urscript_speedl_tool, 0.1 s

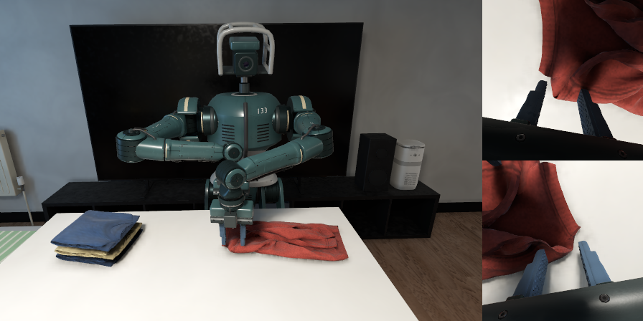R -36 485 839, -3 98 -20, -99 -1 10, 42. L -27 486 709, 1 99 11, 99 0 -10, 42. Base. Camera 1373, 0 33 94, 100 1 0

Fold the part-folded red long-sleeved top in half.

speedl(in_tool([-0.008, 0.001, 0.040, 0.02, 0.03, 0.00]), a=5) # right
rq_move(157) # right
speedl(in_tool([-0.003, 0.000, 0.041, 0.00, 0.00, 0.00]), a=5) # left
rq_move(158) # left
set_base([0.000, 0.000, 0.00])
